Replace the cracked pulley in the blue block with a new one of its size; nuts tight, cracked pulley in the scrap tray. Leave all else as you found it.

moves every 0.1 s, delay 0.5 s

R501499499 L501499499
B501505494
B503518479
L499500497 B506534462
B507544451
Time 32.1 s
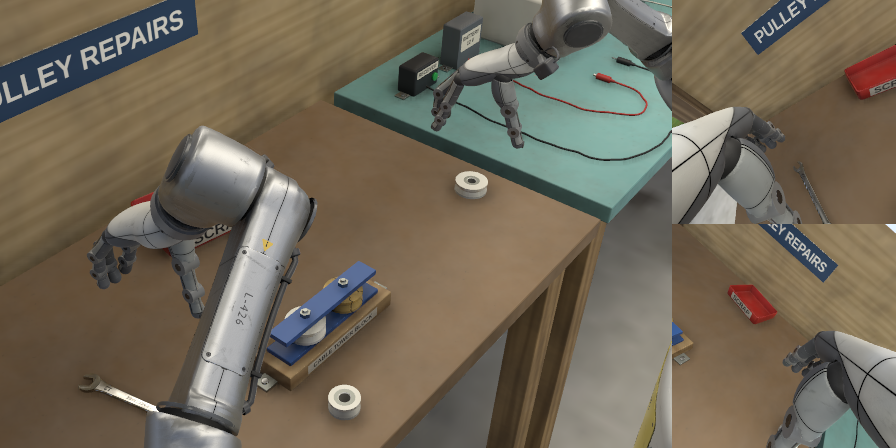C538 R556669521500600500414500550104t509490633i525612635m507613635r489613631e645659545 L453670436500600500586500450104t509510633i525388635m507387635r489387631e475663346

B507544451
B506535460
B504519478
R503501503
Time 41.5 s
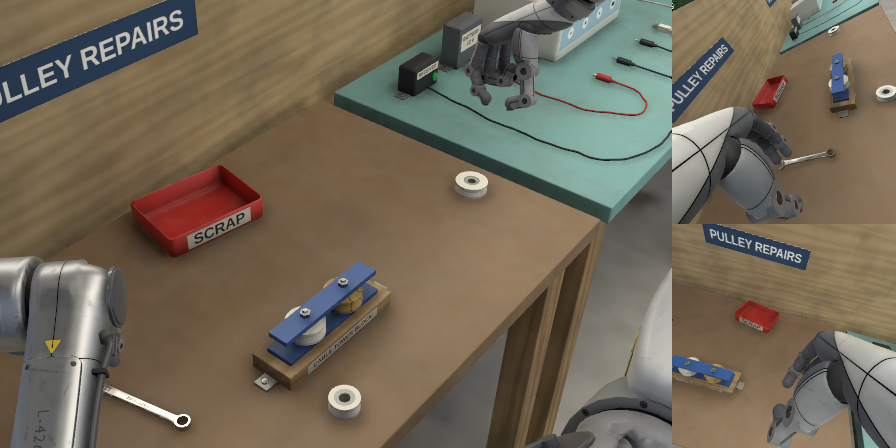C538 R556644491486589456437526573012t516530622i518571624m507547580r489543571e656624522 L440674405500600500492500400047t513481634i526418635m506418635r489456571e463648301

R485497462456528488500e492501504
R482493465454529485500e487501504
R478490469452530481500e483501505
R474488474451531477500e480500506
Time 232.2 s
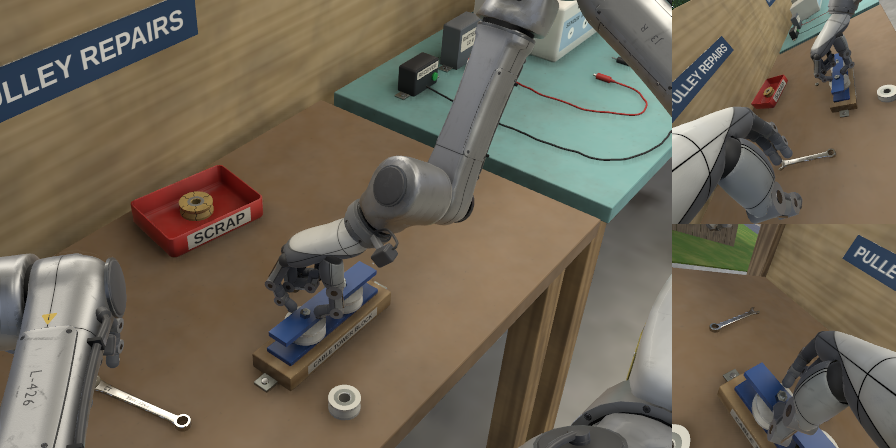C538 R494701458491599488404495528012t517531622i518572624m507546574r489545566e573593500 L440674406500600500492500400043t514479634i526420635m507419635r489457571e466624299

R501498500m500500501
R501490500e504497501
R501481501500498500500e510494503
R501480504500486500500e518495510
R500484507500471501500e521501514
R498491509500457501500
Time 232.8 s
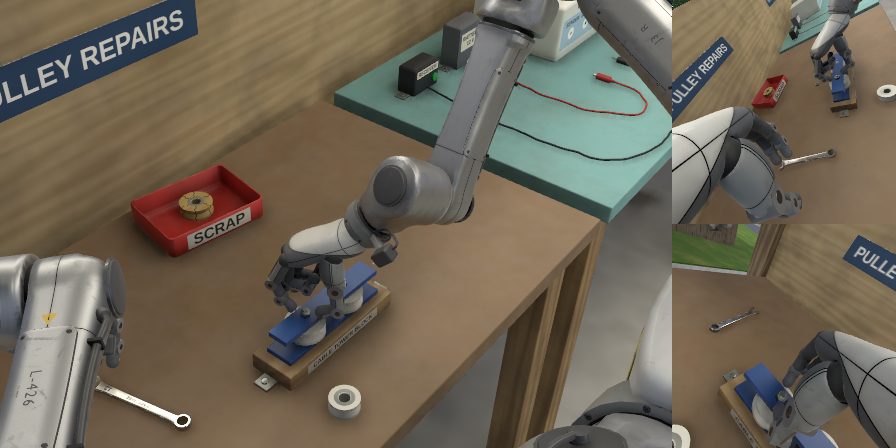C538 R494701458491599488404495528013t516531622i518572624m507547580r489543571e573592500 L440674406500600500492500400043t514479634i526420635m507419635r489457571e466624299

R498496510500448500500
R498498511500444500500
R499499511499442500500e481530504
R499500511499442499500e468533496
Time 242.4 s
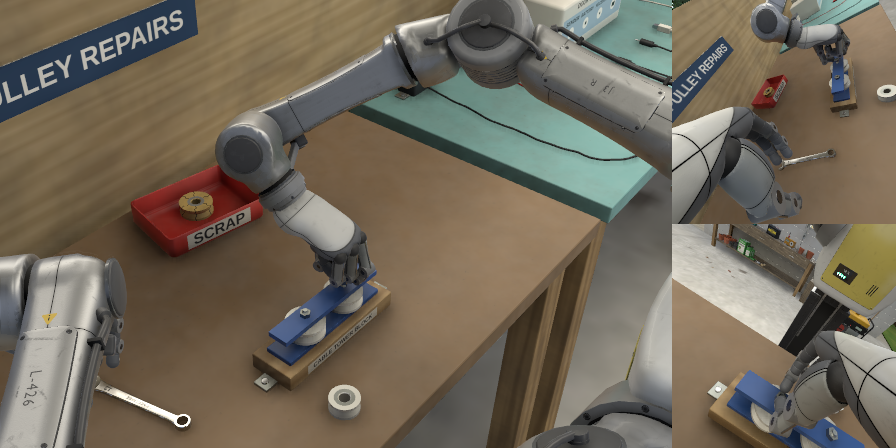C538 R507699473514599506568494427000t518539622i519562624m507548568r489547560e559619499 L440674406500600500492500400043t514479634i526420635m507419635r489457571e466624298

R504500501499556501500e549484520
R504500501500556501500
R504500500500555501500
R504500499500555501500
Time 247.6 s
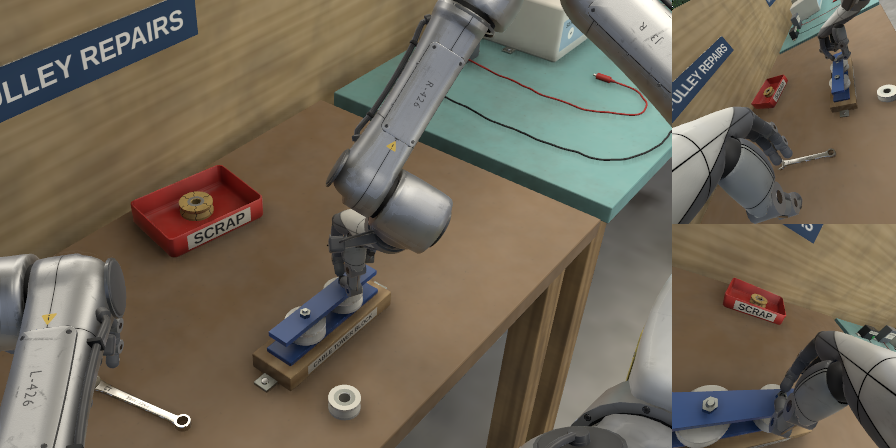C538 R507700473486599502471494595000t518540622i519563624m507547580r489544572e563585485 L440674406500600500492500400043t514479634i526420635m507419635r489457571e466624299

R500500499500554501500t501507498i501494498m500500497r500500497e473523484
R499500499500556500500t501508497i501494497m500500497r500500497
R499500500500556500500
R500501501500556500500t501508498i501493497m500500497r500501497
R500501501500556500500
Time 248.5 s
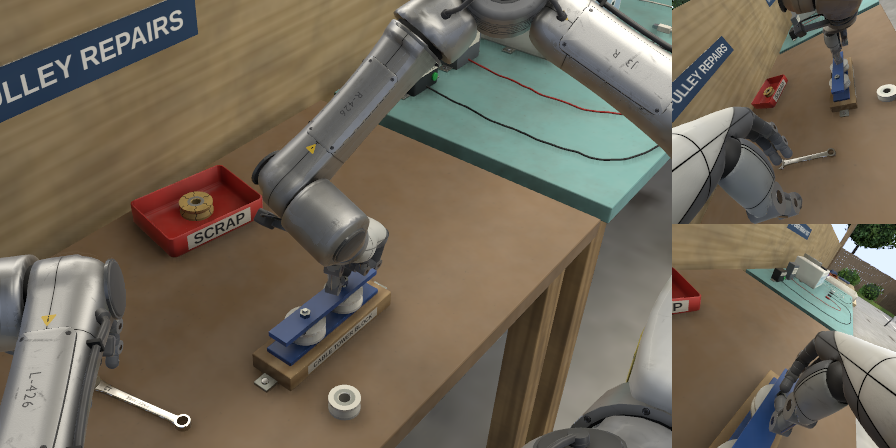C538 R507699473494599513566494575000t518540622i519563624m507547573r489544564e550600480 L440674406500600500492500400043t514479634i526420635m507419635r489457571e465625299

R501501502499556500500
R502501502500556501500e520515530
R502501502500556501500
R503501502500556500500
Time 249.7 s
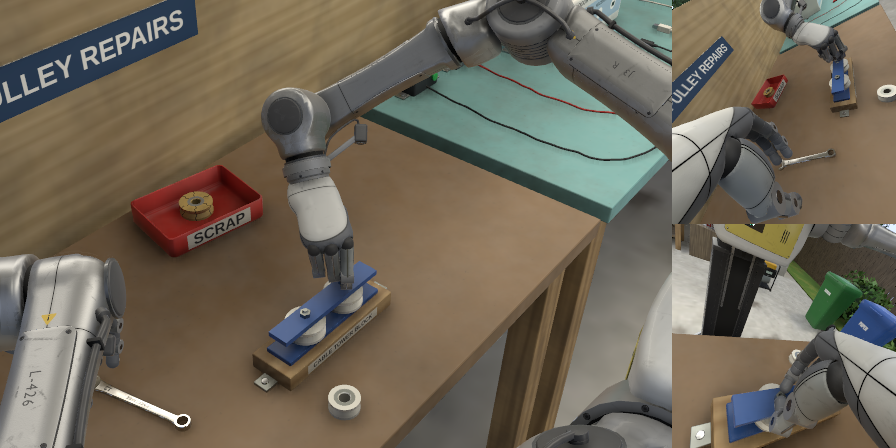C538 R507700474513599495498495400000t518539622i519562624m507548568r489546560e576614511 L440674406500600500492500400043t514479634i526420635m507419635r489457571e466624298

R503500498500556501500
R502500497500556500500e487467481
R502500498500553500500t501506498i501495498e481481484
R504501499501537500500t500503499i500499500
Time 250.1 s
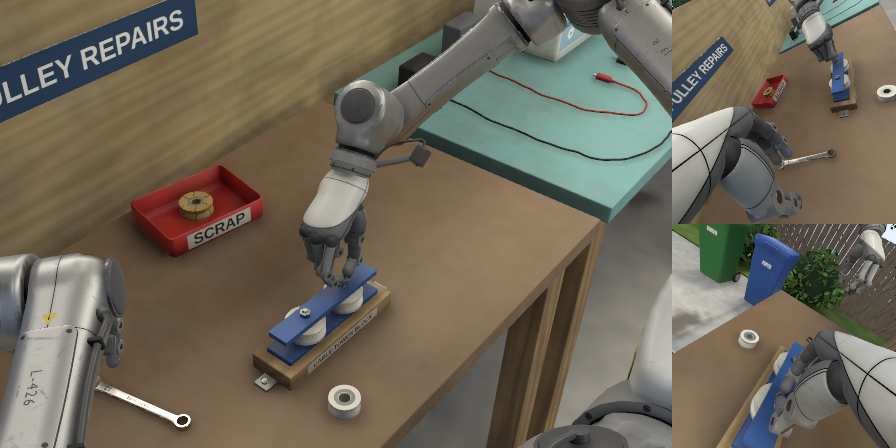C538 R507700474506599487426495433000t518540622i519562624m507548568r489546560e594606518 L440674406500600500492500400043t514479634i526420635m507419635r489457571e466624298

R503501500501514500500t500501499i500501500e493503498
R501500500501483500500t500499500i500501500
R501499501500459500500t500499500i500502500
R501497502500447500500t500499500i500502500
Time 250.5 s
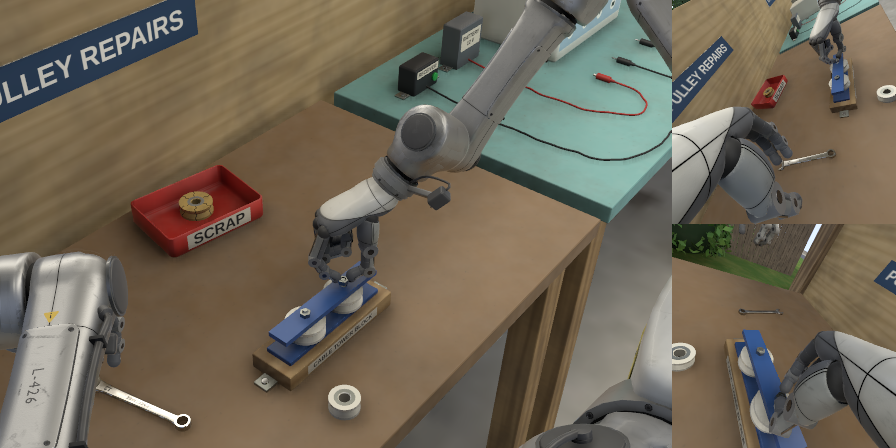C538 R507700474494599486400495508000t518538623i519561623m507548568r489546560e593594512 L440674406500600500492500400043t514479634i526420635m507419635r489457571e465624299

R501497502500444501500t499497500i499504500
R500497501500443501500t499493500i499506500m500499504r500499504
R500498500500443500500i499506500m500500506r500498506
R500498500500443499500m500500507r500497507
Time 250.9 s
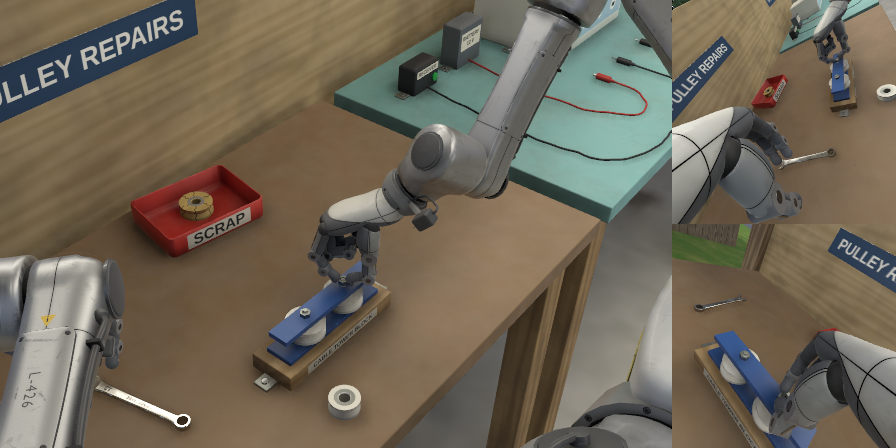C538 R507700473494599487401495511001t518538622i519563624m507548568r489546560e595597514 L440674406500600500492500400043t514479634i526420635m507419635r489457571e465624299

R500499500500444499500m500500506r500499506
R500499499500444499500t500499500m500499505r500500505
R501499498500443499500
R501499498500443499500m500500502
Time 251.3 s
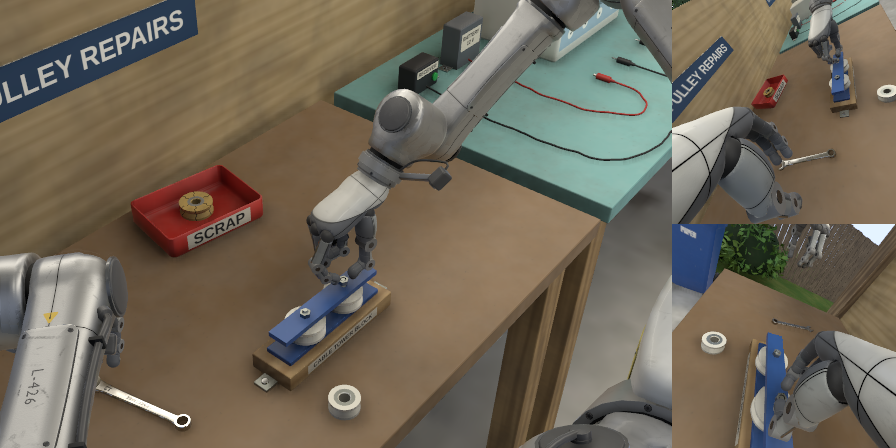C538 R507699474504599487423495436008t517533622i518568624m507547571r489545563e591604515 L440674406500600500492500400043t514479634i526420635m507419635r489457571e466624298

R501499499500444499500
R501499499501444499500
R502499498501443499500e461501459
R502499498501443499500
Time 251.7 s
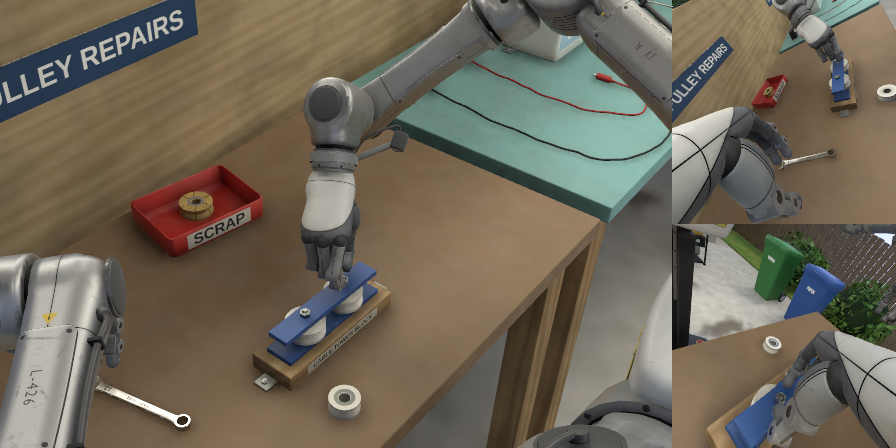C538 R507699474512599494495495400012t516531622i518571624m507547579r489543570e571611507 L440674406500600500492500400043t514479634i526420635m507419635r489457571e466624298

R502498498502444499500
R502499499502444500500
R503499500501443500500e490477473
R503499500501443500500
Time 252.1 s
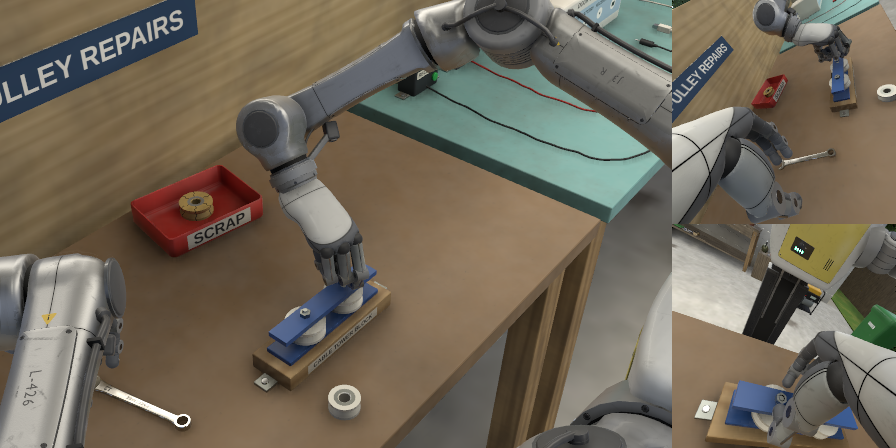C538 R507699474513599504569495428012t516530622i518571624m507547580r489544571e554614493 L440674406500600500492500400043t514479634i526420635m507419635r489457571e466624298

R503498500501444500500
R503499500501444500500
R502500500501444500500
R502500500501443500500e513473496
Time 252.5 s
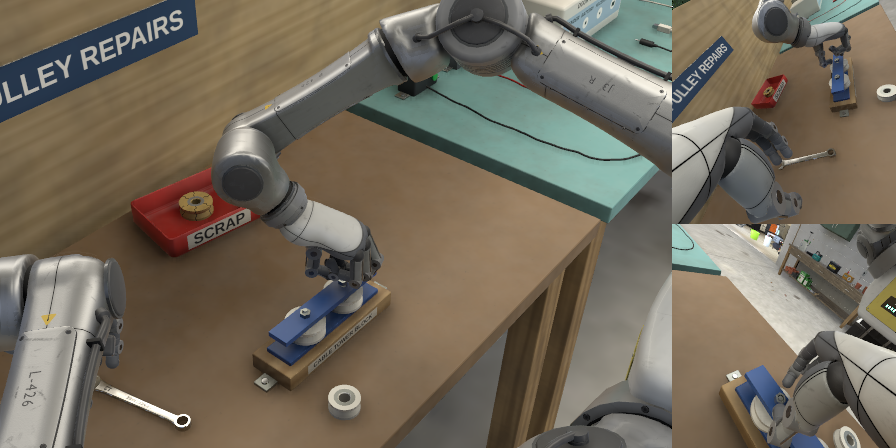C538 R507699473505599513600495501012t516530622i518571624m507547580r489544571e548606482 L440674406500600500492500400043t514479634i526420635m507419635r489457571e466624298

R502500500501443500500
R503500501501444500500
R503500501500448500500
R502500500500467500500
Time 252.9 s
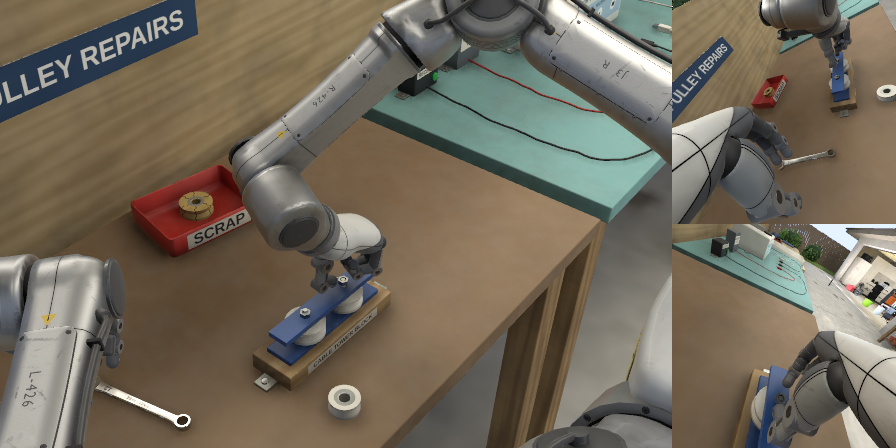C538 R507699474493599513568495573012t516530622i518571624m507547580r489544571e551595478 L440674406500600500492500400043t514479634i526420635m507419635r489457571e466624299

R502499500500488500500
hold
R501499500500500501500
hold
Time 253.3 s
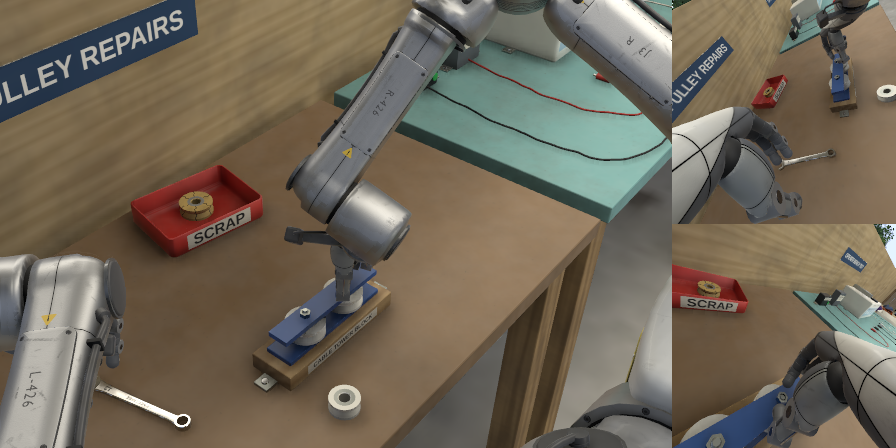C538 R507700473486599505493494600012t516530622i518571624m507547580r489544571e560585481 L440674406500600500492500400043t514479634i526420635m507419635r489457571e465625299

hold
hold
hold
Rt500503500i500496500
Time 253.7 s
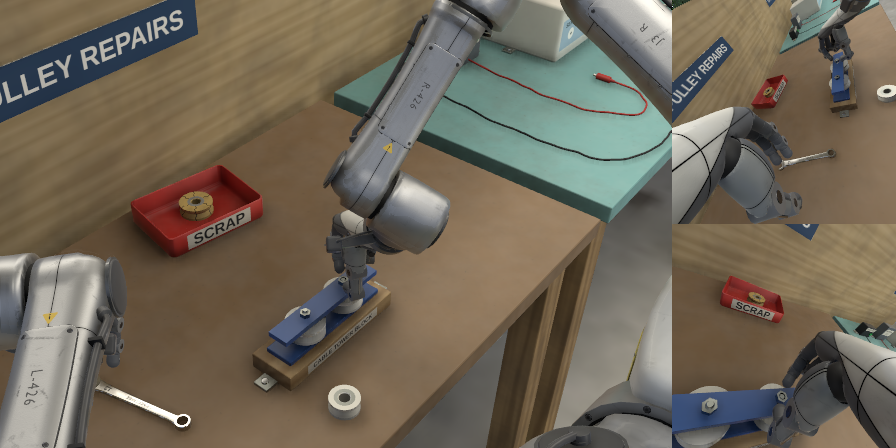C538 R507700473486599502473495596012t516530622i518571624m507547580r489544571e561584482 L440674406500600500492500400043t514479634i526420635m507419635r489457571e466625299

Rt501505500i501495500
R501500500i501495500
Rt501505500i501495500e497500497
Rt501505500i500495500
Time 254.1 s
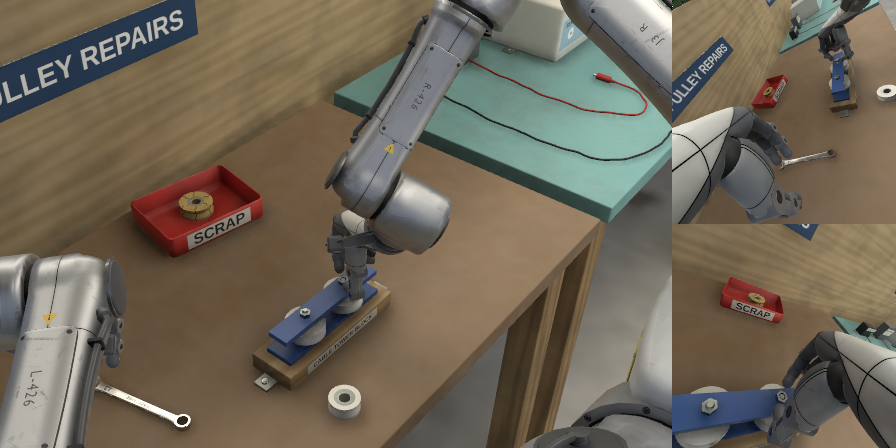C538 R507700473485599502473494596012t516530622i518571624m507547580r489544571e561584482 L440674406500600500492500400043t514479634i526420635m507419635r489457571e466625299

Rt501505500i500495500
Rt500501500i500498499
Rt500503499i501496498m500500499r500500499
R501499500500512500500t500503498i501495497m500500497r500500497
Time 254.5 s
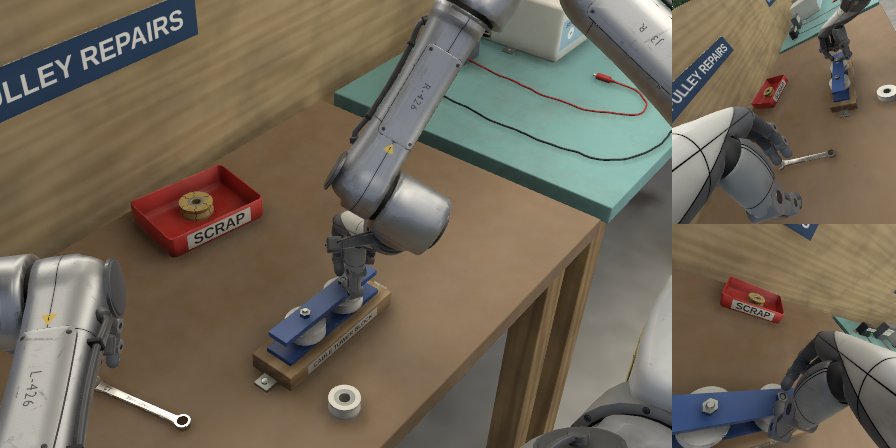C538 R507700473485599502473494596004t517536622i519565624m507547580r489544571e561584482 L440674406500600500492500400043t514479634i526420635m507419635r489457571e466625299

R501499499500533500500t500505498i501495498m500500496
R500500498500549500500r500500497
R500500499500555500500t501506499i501495498m500500497r500500497
R500500499500556500500t501506498i501494497m500500497r500500497e479529494
R500501500499555500500t500507498i501492497m500500497r500501497
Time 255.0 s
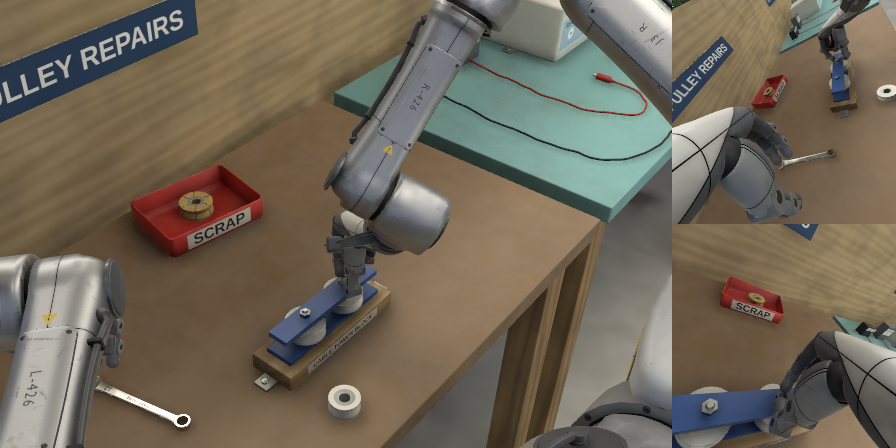C538 R507700474485599502475494597000t518539622i519562623m507547579r489544570e560584481 L440674406500600500492500400043t514479634i526420635m507419635r489457571e466624299

R500501500499555500500t501507498m500500497r500501497
R500501500500556500500t500507498m500500497r500501497
R500501500500556500500e494532511
R500501501500555501500m500501497r500501498
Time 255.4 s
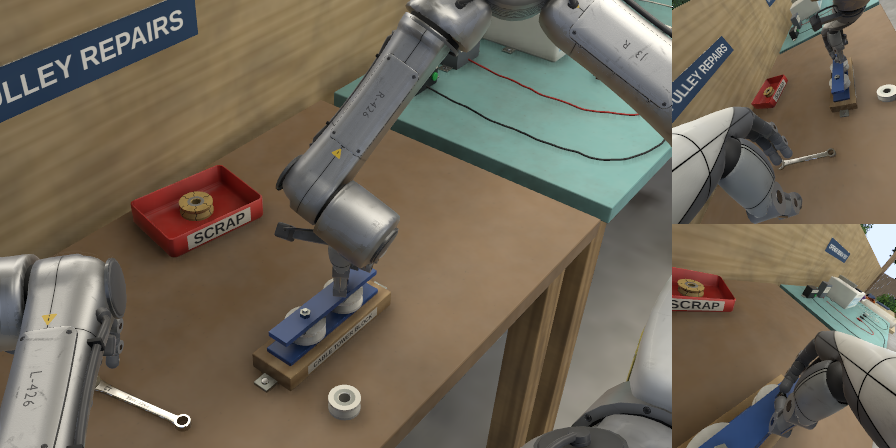C538 R507700473490599511543494590000t518539622i519562624m507547575r489544566e551593477 L440674406500600500492500400043t514479634i526420635m507419635r489457571e465624299

R501501501500555501500
R501502502500555501500
R501502502500555500500e516519528
R501501502499555500500
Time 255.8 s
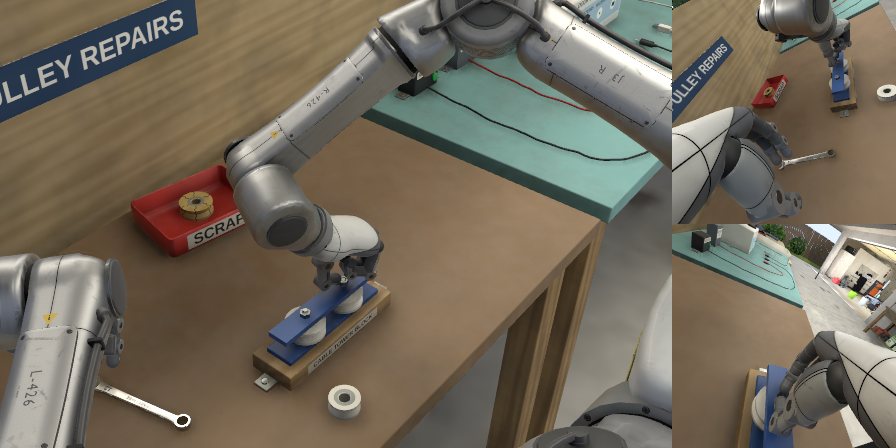C538 R507700473502599515595494531000t518539622i519562624m507547571r489545562e547606480 L440674406500600500492500400043t514479634i526420635m507419635r489457571e465624299

R501501502499556501500
R502501502500556501500e537499536
R502501502500556501500
R503501502500556500500
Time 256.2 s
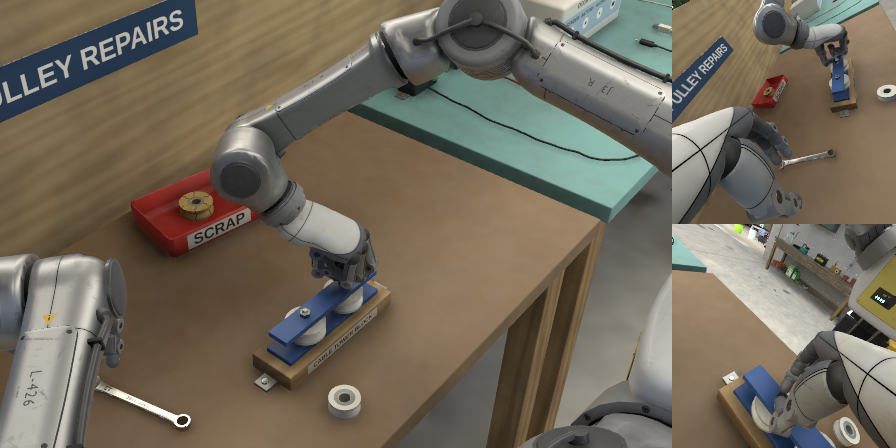C538 R507700473511599510588495453000t518539622i519562624m507548568r489546561e552614491 L440674406500600500492500400043t514479634i526420635m507419635r489457571e466624298

R503501502499556501500
R503501502499555501500e549486524
R504501501499556501500
R504501501499556500500
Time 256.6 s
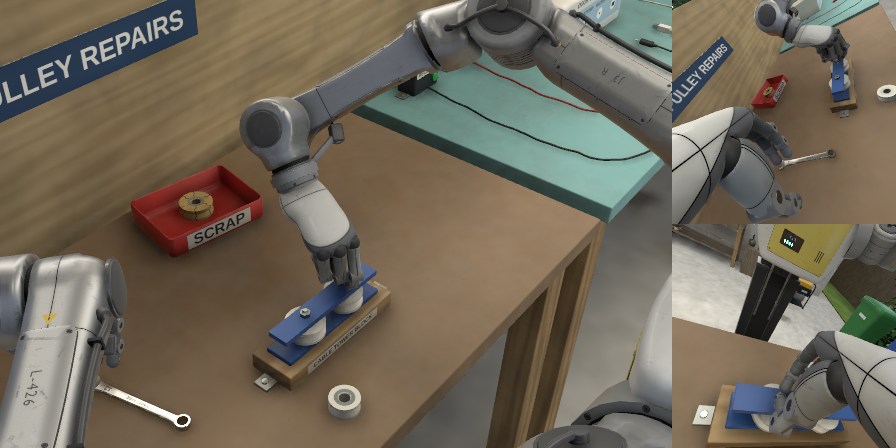C538 R507700473515599499527495404000t518539622i519562624m507548568r489546561e567613505 L440674406500600500492500400043t514479634i526420635m507419635r489457571e466624298

R504501500500556500500
R504501500500556501500
R503501499500556501500
R502501498499555501500
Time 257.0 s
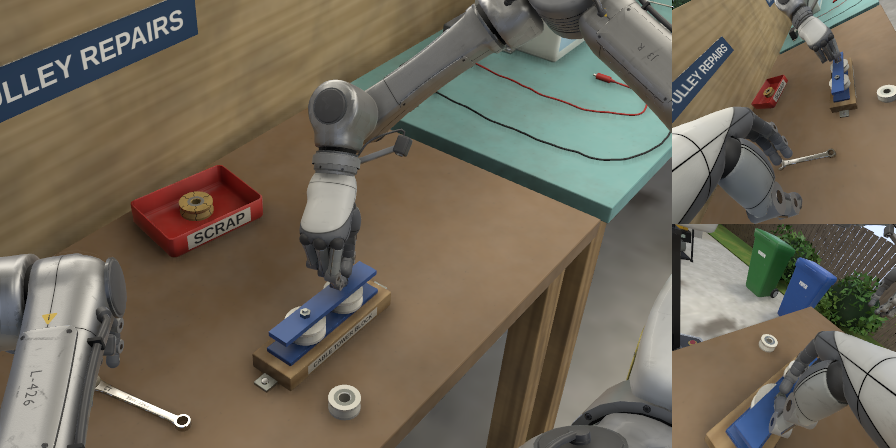C538 R507700474509599489449495414000t518539622i519562624m507548568r489546561e588607515 L440674406500600500492500400043t514479634i526420635m507419635r489457571e466624298

R503501499500545500500t501504498i501497498e486496493
R503501499501526500500t500501500i500501500
R503501499501499500500t500499500e503509505
R501499500500469500500i500501500e515511510
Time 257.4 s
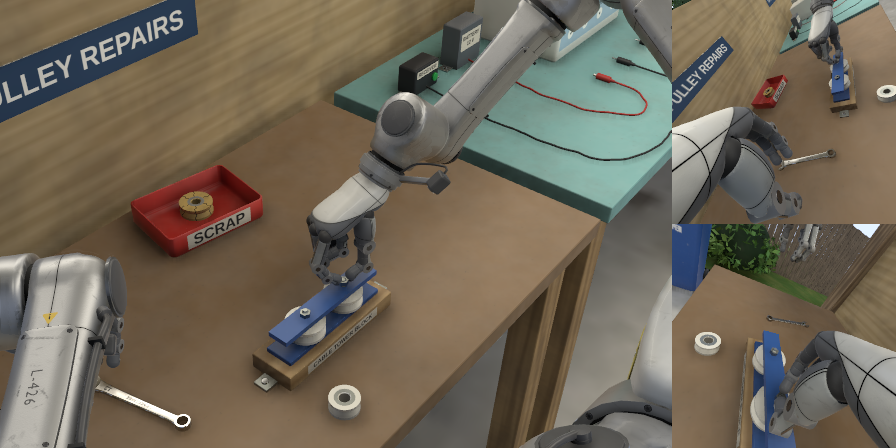C538 R507700474498599486403495478000t518539622i519562624m507548568r489546561e596598515 L440674406500600500492500400043t514479634i526420635m507419635r489457571e466625298

R501498502500451500500t500498500i500502500
R501497502500444501500
R501497500500444500500t499495500i499505500m500499502r500499502e485510499
R500498500500444500500t499493500i499508500m500499506r500499506
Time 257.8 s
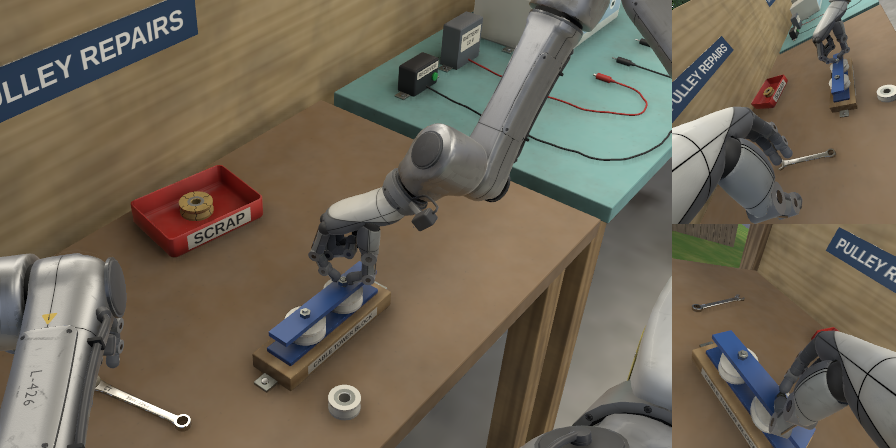C538 R507700473491599488404495529000t518539622i519562624m507548568r489546561e594598514 L440674406500600500492500400043t514479634i526420635m507419635r489457571e465625299

R501499501500443499500i499506500m500499508r500499506
R501499500500443499500m499500507r500499506
R501499499500443499500m499500505r500499505
R501499499500444499500m500500503
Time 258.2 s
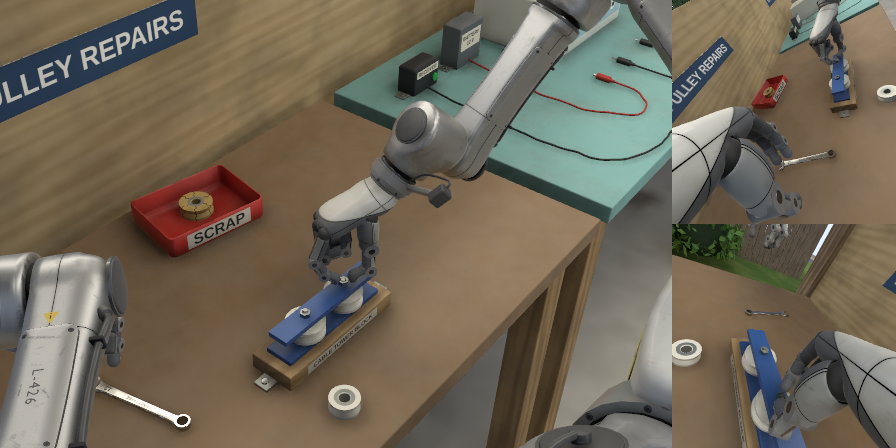C538 R507700473500599486408494462003t517537622i519564624m507548568r489546561e595600515 L440674406500600500492500400043t514479634i526420635m507419635r489457571e466625298

R501499499500444499500m500500502
R501499498500443499500e451524469
R501500498501443499500
R502500498501444499500
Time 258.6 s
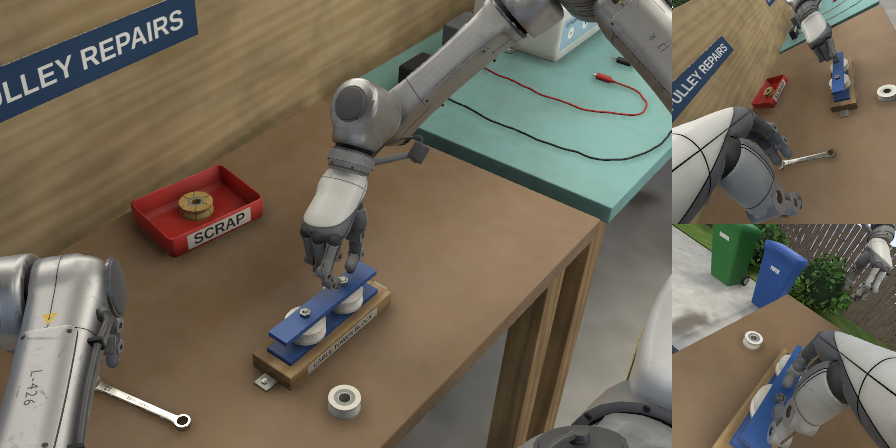C538 R507699474510599491465495406012t516530622i518571624m507547577r489544569e578607510 L440674406500600500492500400043t514479634i526420635m507419635r489457571e466624298

R502499498501444499500
R502499499501443499500
R502499499501443500500
R503499499502443500500
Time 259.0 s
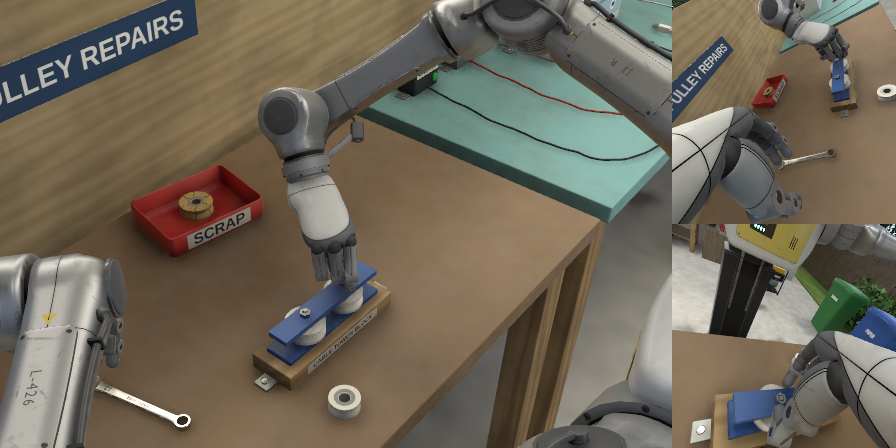C538 R507699474514599500544494411013t516530622i518571624m507546579r489543571e560615499 L440674406500600500492500400043t514479634i526420635m507419635r489457571e466624298

R503499500502443500500e492475475
R503499500501444500500
R503499500501444499500
R503499500501443500500
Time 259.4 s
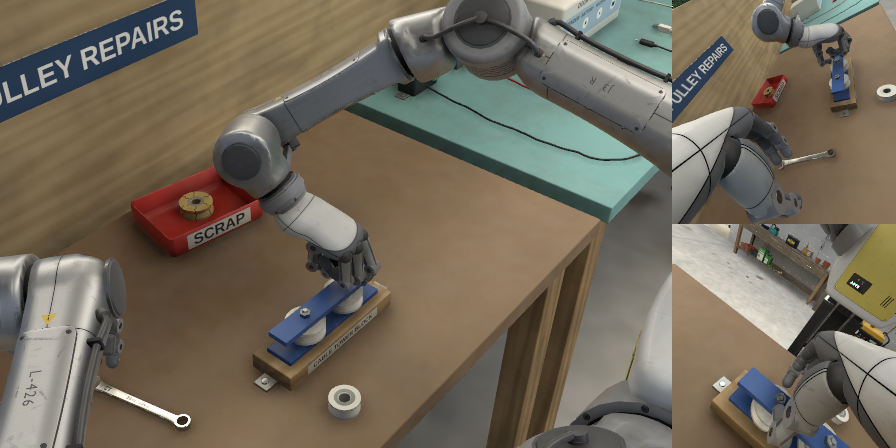C538 R507699473509599510596495471013t516530622i518571624m507546579r489543571e549612486 L440674406500600500492500400043t514479634i526420635m507419635r489457571e466624298

R503500501501443500500e512472496
R503500501501443500500
R502500501500444500500
R502501501500444500500e523479513
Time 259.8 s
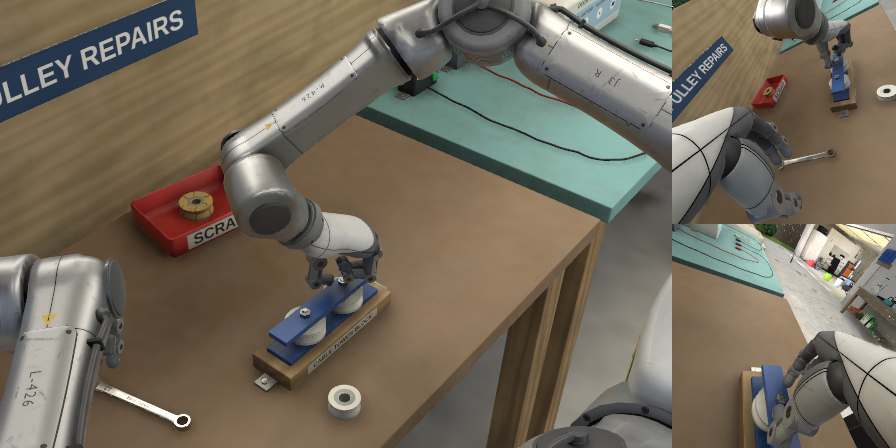C538 R507700473498599514587495550013t516530622i518571624m507546579r489543571e549600479 L440674406500600500492500400043t514479634i526420635m507419635r489457571e466624299

R503500500500456500500
R503499499500478500500
hold
hold
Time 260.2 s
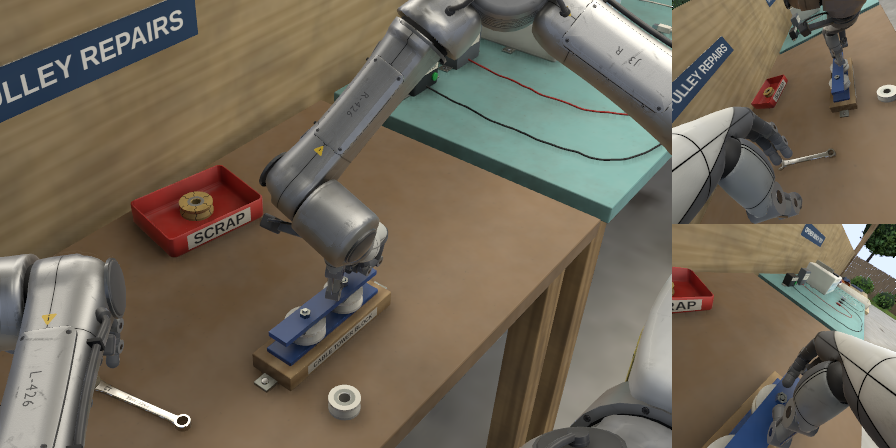C538 R507700473488599508522495597013t516530622i518571624m507546580r489543571e556589480 L440674406500600500492500400043t514479634i526420635m507419635r489457571e466625299

hold
hold
Rt500502500i500498500
Rt501505500i501495500
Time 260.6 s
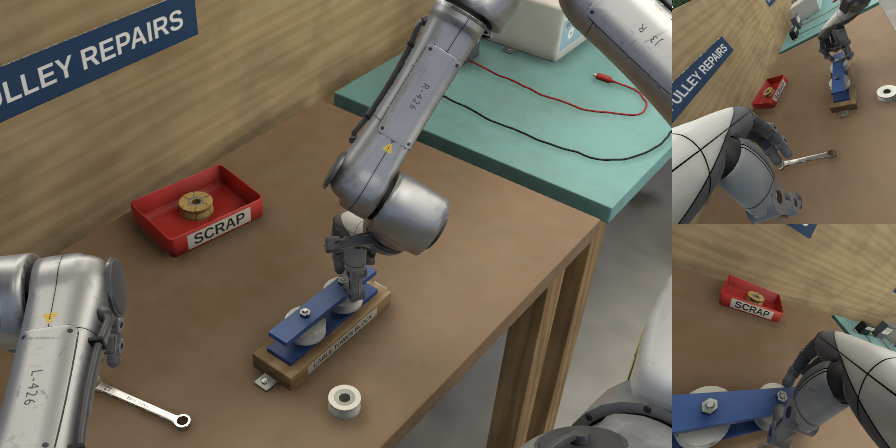C538 R507700473486599501472495596013t516530622i518571624m507546580r489543571e562585483 L440674406500600500492500400043t514479634i526420635m507419635r489457571e466625299

R501500501t501505500i501495500
Rt501505500i501494500
Rt501505500i500495500
R502499500t501505500i500495500
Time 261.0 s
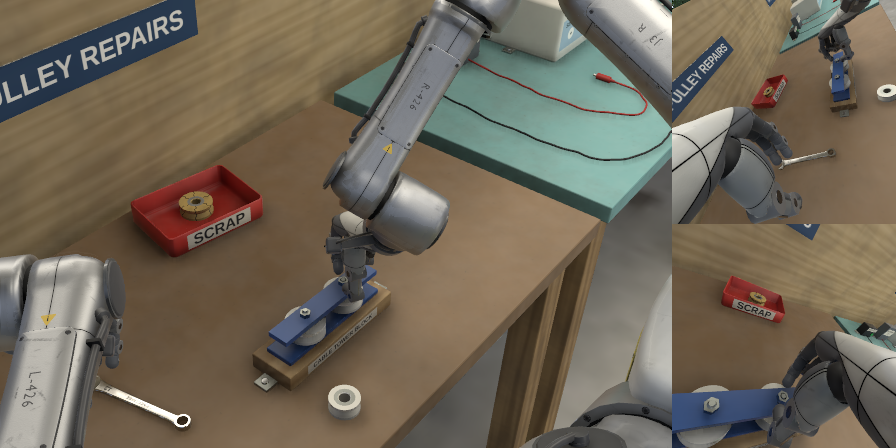C538 R507700473486599501473495596013t516530622i518571624m507546580r489543571e562585483 L440674406500600500492500400043t514479634i526420635m507419635r489457571e466625299

Rt500501500i500498499
Rt500502499i501496498m500501499r500500499
R501499500500503500500t500504498i501495497m500500497r500500497
R501500500500522500500i500494498m500500496
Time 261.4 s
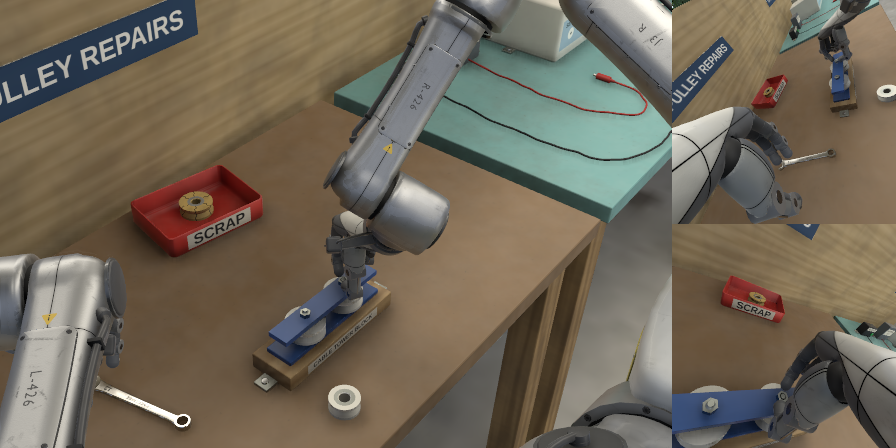C538 R507700473486599501473495596004t517536622i519565624m507546580r489543571e561585483 L440674406500600500492500400043t514479634i526420635m507419635r489457571e466625299

R501500499500543501500t500504499i500495498r500500497
R500500499500553500500t501506499i501495498m500500497r500500497
R500501499500555500500t500506498i501494497m500500497r500500497e476527489
R500501499500556500500t500507498i501493497m500500497r500501497
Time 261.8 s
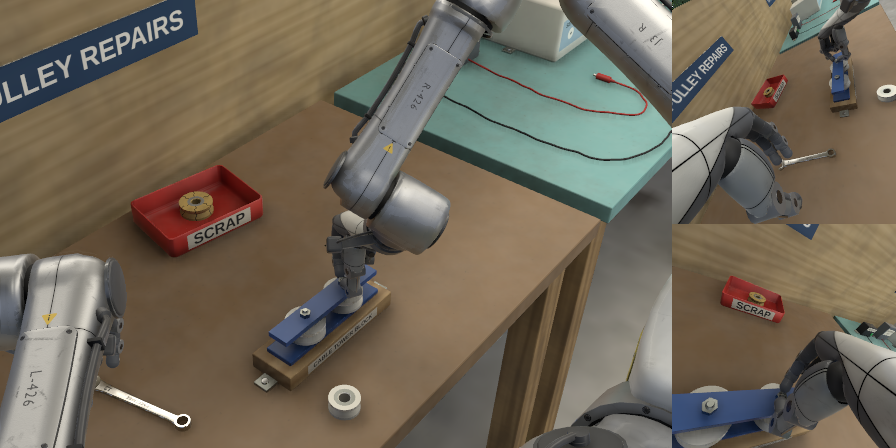C538 R507700474486599502474495597000t518539622i519562623m507547578r489544570e561585483 L440674406500600500492500400043t514479634i526420635m507419635r489457571e466625299

R500501500500556500500t500507498m500500497r500501497
R500501500500556500500
R500501501500555500500t500507498m500500497r500501497
R500501501500555500500e497531513
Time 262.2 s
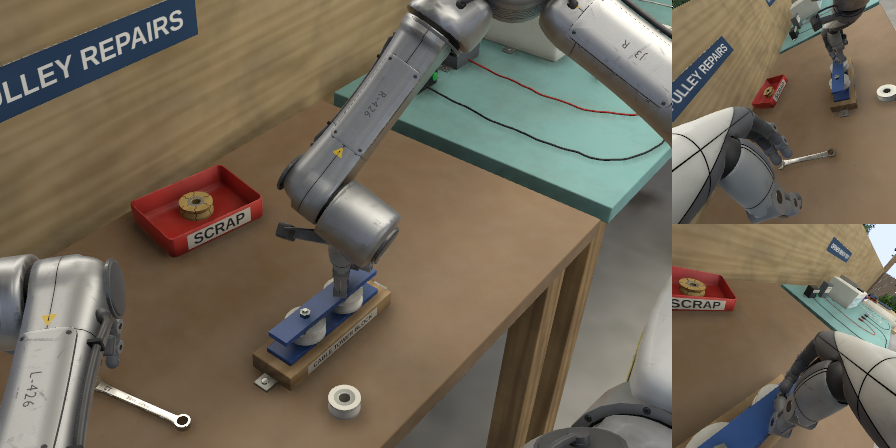C538 R507700473490599511542495590000t518539622i519562624m507547574r489544566e552593478 L440674406500600500492500400043t514479634i526420635m507419635r489457571e465625299

R500501501500556501500
R501501502500556501500t500506497m500501499r500501499
R501501502499555501500
R501501502499555500500e520517530
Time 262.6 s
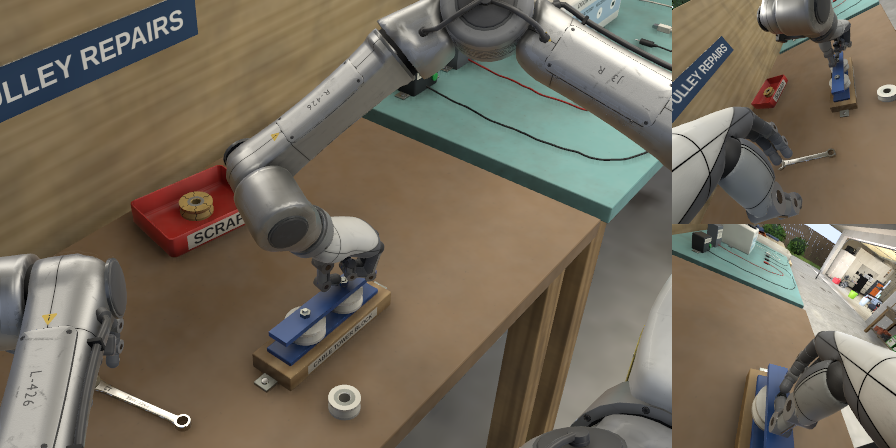C538 R507700473501599515595494532000t518539622i519562624m507547570r489545562e548606480 L440674406500600500492500400043t514479634i526420635m507419635r489457571e465624299

R501501502500556500500
R502501502500556501500
R502501503500556501500e540497536
R502501503499556501500
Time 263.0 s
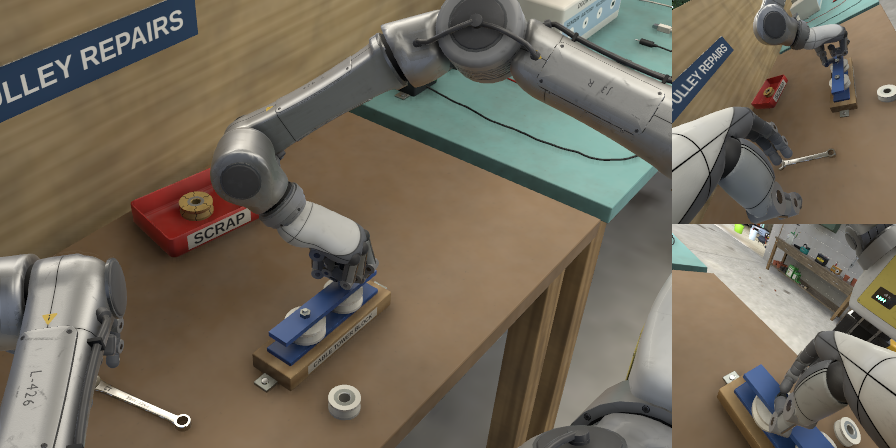C538 R507700473511599510588495453000t518539622i519562624m507548568r489546560e551615490 L440674406500600500492500400043t514479634i526420635m507419635r489457571e466624298

R503501502499556501500
R503501502499556501500t500507498m500501499
R503501502499556500500e548486521
R504501502499556500500
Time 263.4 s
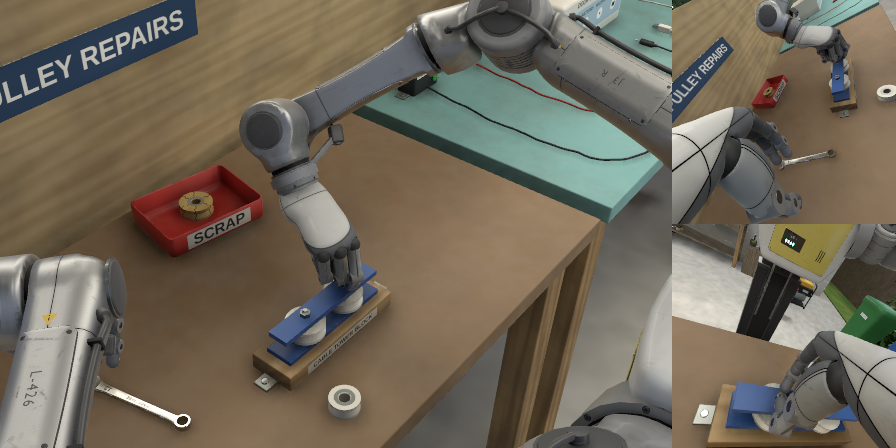C538 R507700473515599499527495404000t518539622i519562624m507548568r489546560e565616504 L440674406500600500492500400043t514479634i526420635m507419635r489457571e466624298

R504501501500556501500
R504501500500556501500t500507498
R503501499499556501500t500507498
R503500499499556500500t500507498
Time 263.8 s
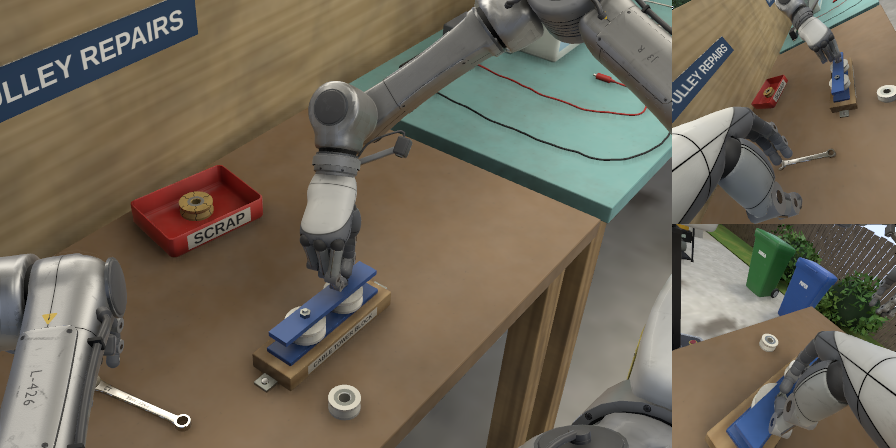C538 R507700474509599489449495414000t518539622i519562624m507549567r489546560e586610515 L440674406500600500492500400043t514479634i526420635m507419635r489457571e466624298

R503500499500552500500t500505498i501495497e482483485
R503501499501536500500t500502499i500498499e486496493
R503501499501514500500t500500499i500501500
R502500500501484500500t500499500i500501500
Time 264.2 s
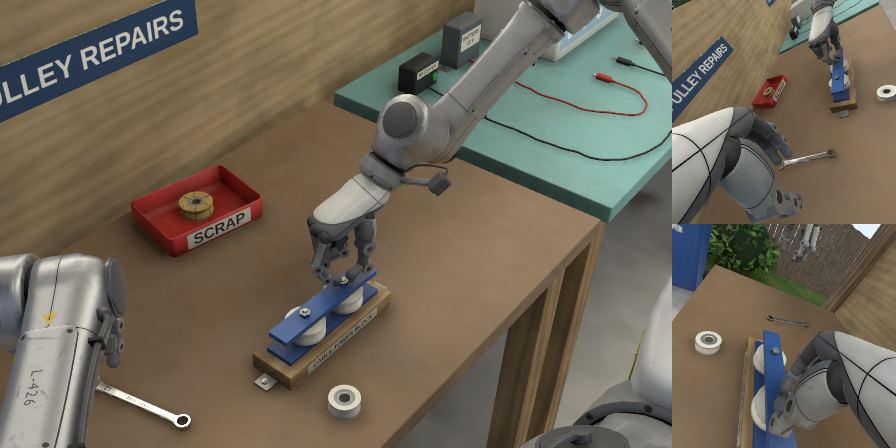C538 R507700474498599485403494478000t518539622i519562624m507549567r489546560e596600516 L440674406500600500492500400043t514479634i526420635m507419635r489457571e466625299

R501499501500459500500i500501500
R501498502500446500500t500498500i500502500
R501497502500443500500t499497500i499504500
R501497501500443500500t499493500i499507500m500499504r500499503
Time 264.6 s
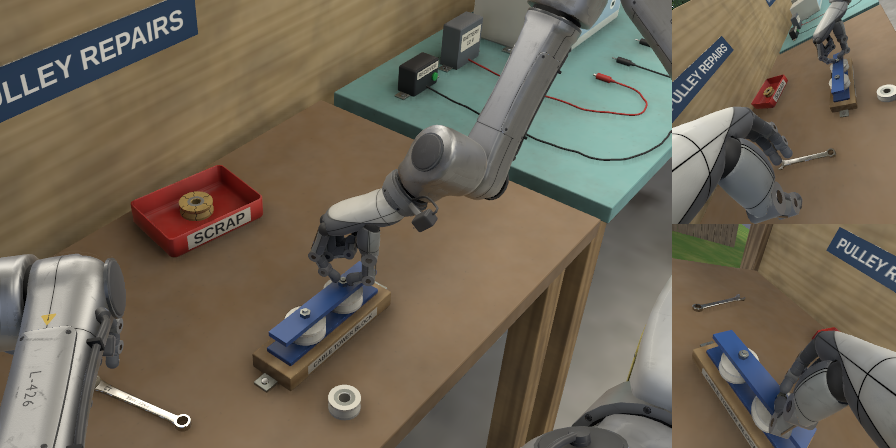C538 R507700473491599488404495529001t518539622i519562624m507549567r489546560e592596512 L440674406500600500492500400043t514479634i526420635m507419635r489457571e465625299

R500497500499443500500i499506500m500498507r500498506
R500498500499443500500m500498508r500497507
R500499499500444499500m500500507r500499506
R501499499500444499500m500500505r500500505
